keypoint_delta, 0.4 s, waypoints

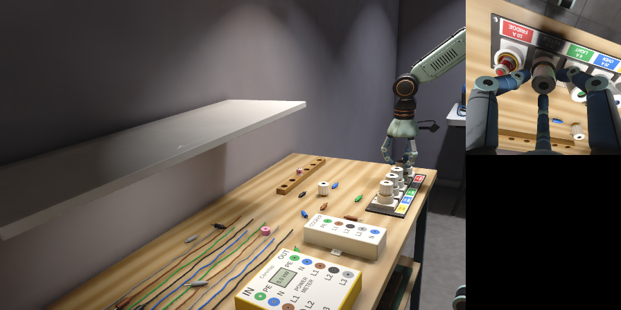R 529 428 1125, 0 100 0, -75 0 -66, 42, tips 0 -29 146, 25 14 146, -25 14 147. Base. Camera 514, -3 30 95, 100 9 0

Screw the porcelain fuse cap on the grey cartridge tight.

R500501500448499524553499474t500501500i500500500m501500500 B500500500
